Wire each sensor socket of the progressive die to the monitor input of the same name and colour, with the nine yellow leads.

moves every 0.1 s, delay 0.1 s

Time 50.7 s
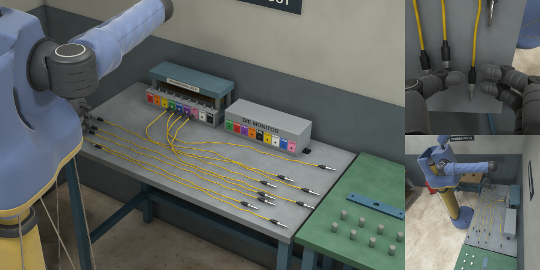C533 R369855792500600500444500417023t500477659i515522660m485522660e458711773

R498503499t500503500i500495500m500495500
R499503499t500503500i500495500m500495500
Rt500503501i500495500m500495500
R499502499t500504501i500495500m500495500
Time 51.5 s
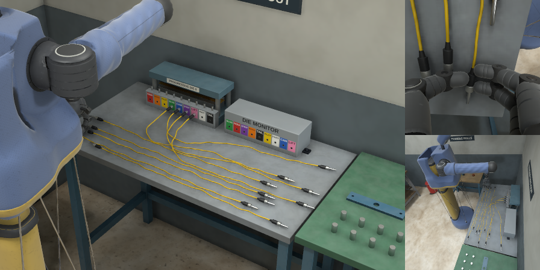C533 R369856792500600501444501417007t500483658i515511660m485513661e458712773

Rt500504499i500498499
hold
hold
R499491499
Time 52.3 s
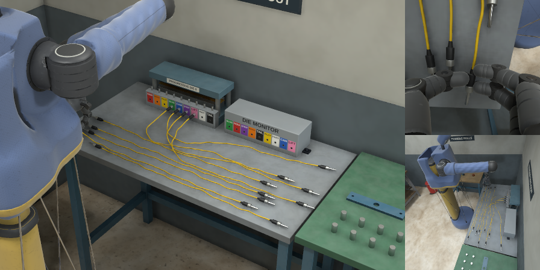C533 R370849793500600501443501418006t500483658i515510660m485512660e460707772

R541481519499523492500i500497499
R551490525499529491500t500505498i500497498m500496498
R556497527499531490500i500496498m500495498
R557500528499532489500t500506497i500495498
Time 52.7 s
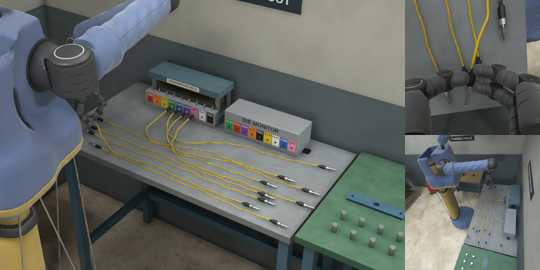C533 R387840800509600498420507440006t500484659i515511660m485512660e466700769

R557499528499532488500m500494498e501497500
R557499528499532488500t500507496i500494497m500494497e491488504
R557500528500532488500e491493504
R557505528500532488500e492509504
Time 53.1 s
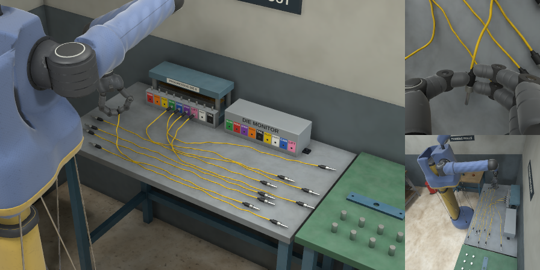C533 R414841812522597488403520485005t500484659i515510660m485511660e467698769

R557509527500531489500t500508495i500493496m500493496e485511507
R553513526500529490500e482513509
R546513523500525490500
R530510514500516493500t500509495i500492496m500492496
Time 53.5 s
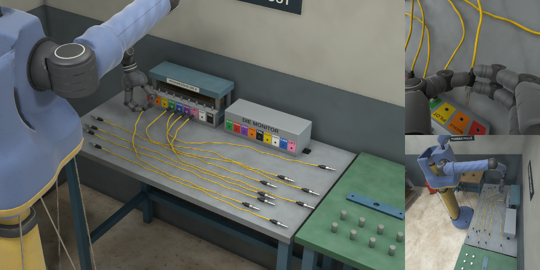C533 R439845824527593475411534530005t500484659i515510660m485511660e462701771

R514505507501508496500
R505501502t500510494i500492495m500491496
hold
Rt500511493i500491494m500491495
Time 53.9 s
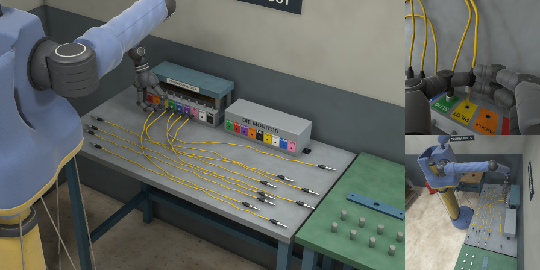C533 R448848828528591470420540544005t500484659i515510660m485511660e460707772

hold
hold
Rt500513493i500490494m500490495
R499499500
R499500500499500500500t500513492i500489493m500489494
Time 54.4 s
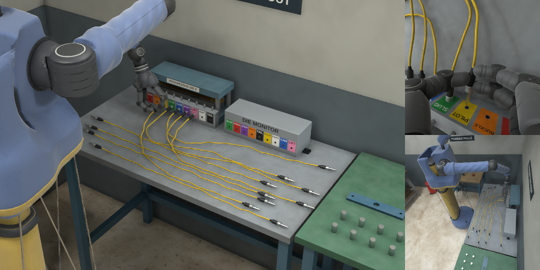C533 R448848828529591471420540544004t500484659i515510660m485511660e460707772

R499500501499499501500
R500500503t500514491i500488493m500488493
R502499504500500500500
R503499505t500516491i500487493m500487493
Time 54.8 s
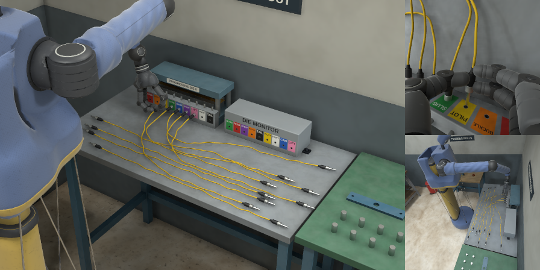C533 R449848829528591470419539543004t500484659i515510660m485511660e459708772

R504498507
R506498510t500517490i500486492m500486493
R506499511
R507499513501499499500t500518489i500485491m500485492
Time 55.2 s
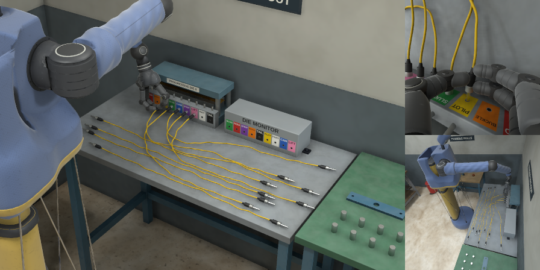C533 R451848832528591470419540543004t500485659i515510661m485511660e457709773

R509499515502499498500
R512498518503499498500t500519488i500484490m500484491
R510500515
R508499513501500500500t500520487i500484490m500483490
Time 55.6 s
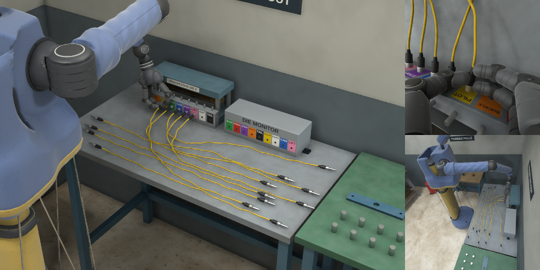C533 R454848836530591472419540543004t500484659i515510661m485511661e455710774

hold
hold
hold
R505499508t500518488i500486491m500486491
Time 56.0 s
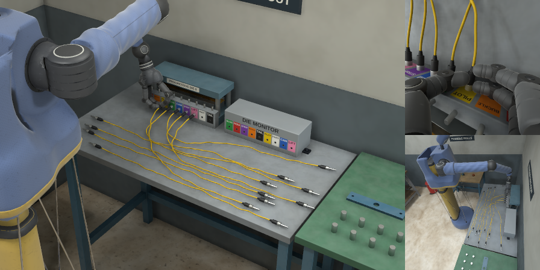C533 R454848837531591473418540542004t500484659i515510661m485510661e455710774

R503499505t500507495i500498496m500497496
R502499503t500494499i500511499m500511499
R500499502t500488501i500514500m500514500
R499499501t500487502i500516501m500517501e492502503
